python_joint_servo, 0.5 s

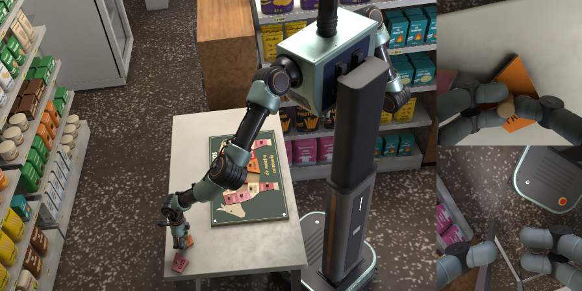R joints -35 3 122 5 -89 -119, 217 -235 899, -4 4 -100, -51 86 6, 18, tips 0 -18 129, 12 17 131, -12 17 130. L joints -31 56 63 74 -48 98, 189 645 836, 0 0 -100, 62 -79 0, 3, tips 0 11 129, 12 -9 131, -12 -9 130. Torso joints 908. Base. Camera -803 1048 2375, 60 -39 -70, -64 -76 -12
right.servo_j([-0.605, 0.050, 2.129, 0.086, -1.561, -2.077])
right.gripper.move(0.018)
right.move_thumb(0.000, -0.018, 0.129)
right.move_index(0.012, 0.017, 0.131)
right.move_middle(-0.012, 0.017, 0.130)
left.servo_j([-0.532, 0.979, 1.103, 1.299, -0.834, 1.707])
left.gripper.move(0.003)
left.move_thumb(0.000, 0.011, 0.129)
left.move_index(0.012, -0.009, 0.131)
left.move_middle(-0.012, -0.009, 0.130)
torso.move(0.908)
base.move(0.000, 0.000, 0.000)

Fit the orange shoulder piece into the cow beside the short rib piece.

right.servo_j([-0.604, 0.053, 2.128, 0.089, -1.561, -2.076])
right.move_index(0.012, 0.017, 0.130)
left.servo_j([-0.793, 1.210, 1.417, 1.360, -0.744, 1.968])
left.gripper.move(0.000)
left.move_thumb(0.000, 0.010, 0.129)
left.move_index(0.012, -0.007, 0.130)
left.move_middle(-0.012, -0.008, 0.129)
